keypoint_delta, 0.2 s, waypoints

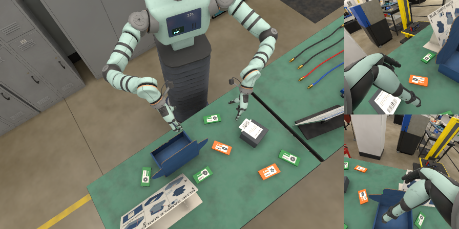R -69 866 401, 39 90 20, 22 13 -97, 81, tips 13 -10 103, 18 89 104, 3 90 105. L 207 1039 511, -47 88 -5, -27 -9 96, 57, tips 13 8 104, 13 -86 105, 5 -37 62. Base. Camera 1320, -10 90 44, 99 11 0

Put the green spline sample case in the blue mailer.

R501500500t500500500i500500500m500500500 L472549505499499495500499505t500499500i500502501m500500500
